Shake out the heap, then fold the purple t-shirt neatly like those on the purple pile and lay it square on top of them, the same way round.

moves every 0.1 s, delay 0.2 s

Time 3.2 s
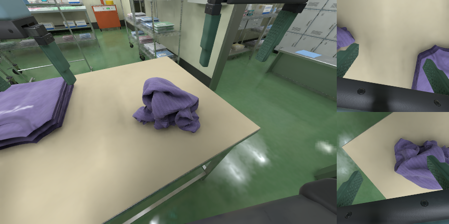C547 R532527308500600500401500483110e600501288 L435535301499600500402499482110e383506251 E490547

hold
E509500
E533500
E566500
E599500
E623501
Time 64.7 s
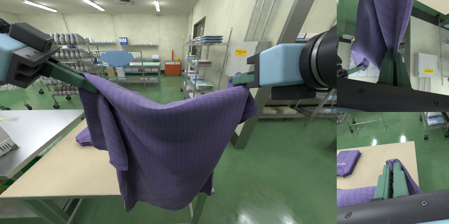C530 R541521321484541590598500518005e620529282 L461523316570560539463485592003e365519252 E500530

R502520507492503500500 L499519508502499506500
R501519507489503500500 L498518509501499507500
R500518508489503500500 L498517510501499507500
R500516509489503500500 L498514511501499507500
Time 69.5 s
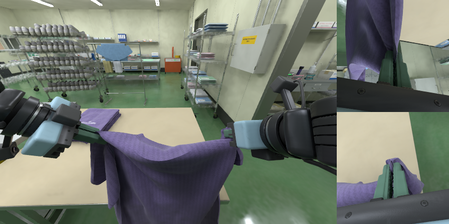C530 R542555315490565576599504509005e621540275 L458556311554573542466473590003e363528248 E500530

E501502
E501518
E500547
E500575
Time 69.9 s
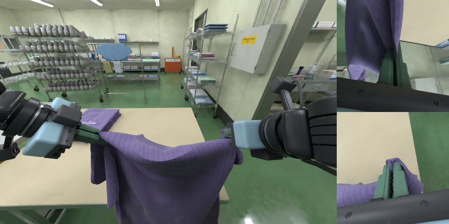C530 R542555315491565576600504509005e621541275 L459556311554573542466473590003e363528249 E500530

E500588
E500578
E500551
hold
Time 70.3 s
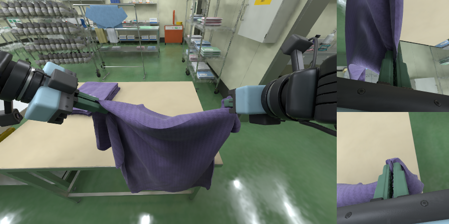C545 R542550316491565576600504509005e622535276 L459551313554573542467473590003e363523251 E500545

hold
hold
hold
hold
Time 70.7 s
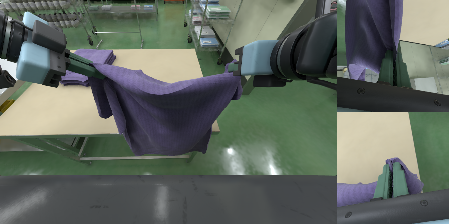C555 R542547318491565576600504509005e622532278 L459548315554573542467473590003e363519253 E500555

hold
B501500500
B509500500
R500500500 L500500501 B522500501
B536500501
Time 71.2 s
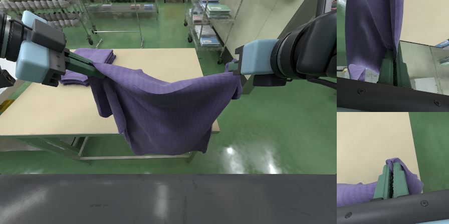C555 R542547318491565576600504509005e622532278 L459548315554573542467473590003e363519253 E500555

B548499502
B556499502
B560499502
B559500502
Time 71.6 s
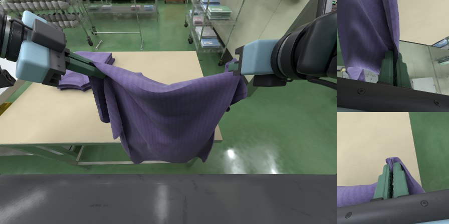C555 R542547318491565576600504509005e622532278 L459548315554573542467473590003e364519254 E500555

B554500502
B546499502
B536499502
B522500501
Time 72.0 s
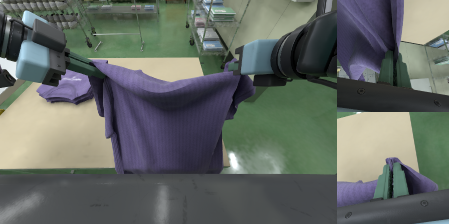C555 R542547318491565575600504509005e622532277 L459548315554573542467473590003e364519253 E500555

B508500500
hold
hold
hold
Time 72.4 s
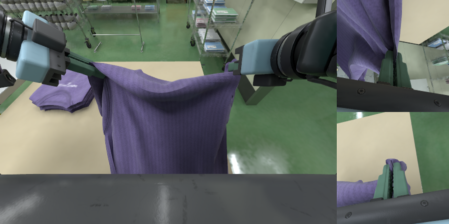C556 R542547318491565575600504509005e622532277 L459548315554573541467473590003e363519252 E500555

hold
hold
hold
hold
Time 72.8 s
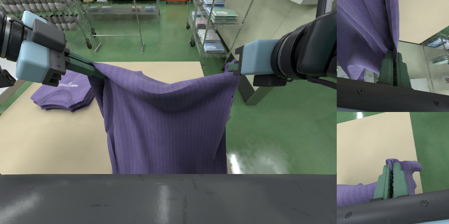C555 R542547318491565576600504509005e622532278 L459548315554573542467473590003e363519253 E500555

hold
hold
hold
hold
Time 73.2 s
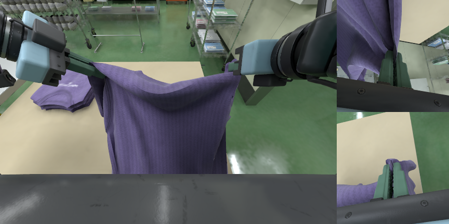C555 R542547318491565576600504509005e622532278 L459548315554573542467473590003e363519253 E500555

hold
hold
hold
hold
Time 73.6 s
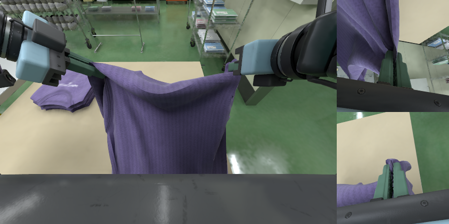C555 R542547318491565576600504509005e622532278 L459548315554573542467473590003e363519253 E500555

hold
hold
hold
hold
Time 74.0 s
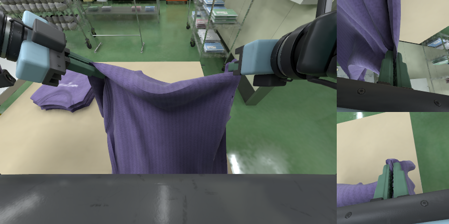C555 R542547318491565576600504509005e622532278 L459548315554573542467473590003e363519253 E500555

hold
hold
hold
hold
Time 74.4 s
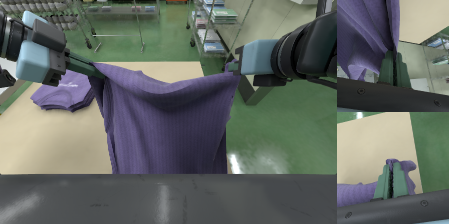C555 R542547318491565576600504509005e622532278 L459548315554573542467473590003e363519253 E500555

hold
hold
hold
hold
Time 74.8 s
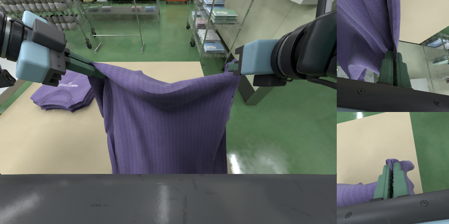C555 R542547318491565576600504509005e622532278 L459548315554573542467473590003e363519253 E500555

hold
hold
hold
R500508510499500500500 L500508511500500501500e501506508
R500516521 L500516521500500502500e504508515
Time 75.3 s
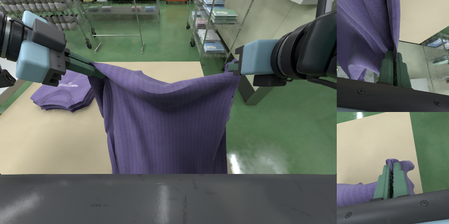C555 R542547318491565576600504509005e622532278 L459548315554573542467473590003e363519253 E500555

R501520526498501500500 L500520526500500502500
R501520525 L500519526501500502500
R501519524499500500500 L500519525501499502500
R501519523499500501500 L500519525501499502500
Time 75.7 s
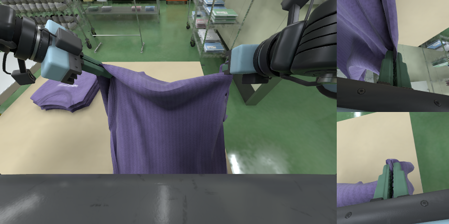C555 R543554326492567574600504508005e621536278 L459555324552574542468472590003e365522258 E500555

R500519524499501501500 L499519526501500502500
R500519525499501500500 L499519526501500502500
R500519525499500500500 L500519525500500502500
R501519524499500500500e497507503 L500519525500500502500e511501516
